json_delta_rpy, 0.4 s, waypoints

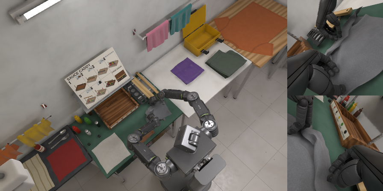R 633 -148 34, 4 6 -100, 57 82 7, 4, tips 13 31 105, 18 48 105, 3 48 106, -10 49 102, -23 50 92. L 521 -58 34, 3 -1 -100, -97 26 -3, 27, tips 13 -19 104, 17 -59 105, 3 -59 105, -10 -60 103, -23 -61 92. Base. Camera -107 329 1821, 43 -23 -87, -63 -77 -10

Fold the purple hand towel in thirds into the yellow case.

{"right": {"position": {"x": 0.0, "y": -0.2, "z": -2.8}, "grip": 0.06, "thumb": {"thumb_x": 0.1, "thumb_y": -0.5, "thumb_z": -0.7}, "index": {"index_x": -0.1, "index_y": 0.6, "index_z": 0.0}, "middle": {"middle_x": 0.0, "middle_y": -0.1, "middle_z": -0.7}, "little": {"little_x": 0.0, "little_y": 0.3, "little_z": 0.0}}, "left": {"position": {"x": -0.2, "y": -0.1, "z": -3.3}, "grip": 0.34, "thumb": {"thumb_x": 0.1, "thumb_y": 0.3, "thumb_z": 0.1}, "index": {"index_x": 0.0, "index_y": -0.2, "index_z": 0.0}, "middle": {"middle_x": 0.0, "middle_y": 0.4, "middle_z": 0.0}, "little": {"little_x": 0.1, "little_y": 0.1, "little_z": 0.0}}, "base": {"forward": -0.1, "left": -0.1, "turn_left": 0.0}}
